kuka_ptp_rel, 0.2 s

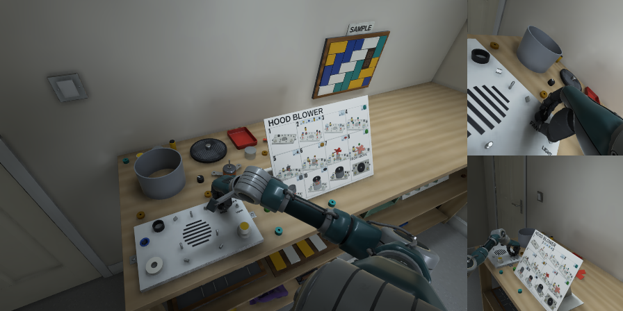R joints -17 51 11 120 32 -63 32, 447 -364 915, 9 -1 -100, 98 -19 9, 15, tips 16 33 123, 23 65 125, 6 61 124, -10 43 56, -22 42 51. Torso joints 762. Base. Head -46 40. Camera 107 -65 1494, 53 -55 -64, -72 -69 0

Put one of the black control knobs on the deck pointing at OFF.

PTP_REL {A1 0.10, A2 -0.10, A3 -0.20, A4 -0.17, A5 -0.13, A6 0.13, A7 -0.02}
GRIP(0.0)
SET_thumb({thumb_x -1.2, thumb_y 0.9, thumb_z -0.6})
SET_index({index_x 0.9, index_y 2.1, index_z 0.9})
SET_middle({middle_x 0.4, middle_y -3.4, middle_z -1.6})
